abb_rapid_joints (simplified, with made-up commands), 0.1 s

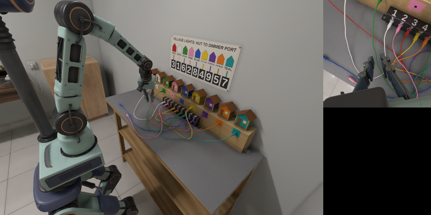R joints -2 12 11 118 15 34 -44, 486 151 118, 24 24 -94, 71 -70 0, 21. Torso joints 280. Base. Camera 51 -600 598, 49 69 -53, 82 -57 2
MoveAbsJ [-2.2,12.1,11.0,118.2,14.9,33.9,-44.2], v10, fine, tool0;
g_MoveTo 20.9;
Set_torso [280.5];
Set_base [0.0,0.0,0.0];

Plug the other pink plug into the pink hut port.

MoveAbsJ [0.4,10.8,13.9,121.3,18.2,34.6,-55.4], v200, fine, tool0;
